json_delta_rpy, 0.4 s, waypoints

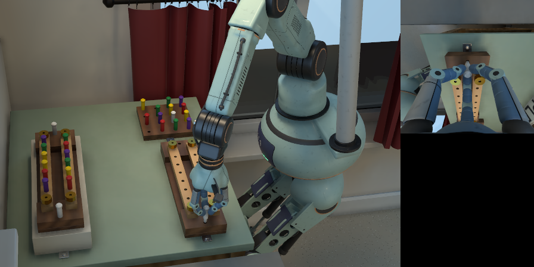R 329 366 81, 1 0 -100, 86 -51 1, 7, tips 0 -11 146, 11 6 146, -9 5 146. Base. Camera 659 1476 1155, -21 -78 -59, -97 22 5

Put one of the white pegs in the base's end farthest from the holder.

{"arm": {"position": {"x": 0.3, "y": 0.7, "z": -2.9}, "grip": 0.00, "thumb": {"thumb_x": 0.0, "thumb_y": 12.0, "thumb_z": -6.1}, "index": {"index_x": -14.0, "index_y": -10.0, "index_z": -9.0}, "middle": {"middle_x": 15.0, "middle_y": -8.0, "middle_z": -9.0}}, "base": {"forward": -0.2, "left": 0.0, "turn_left": 0.0}}
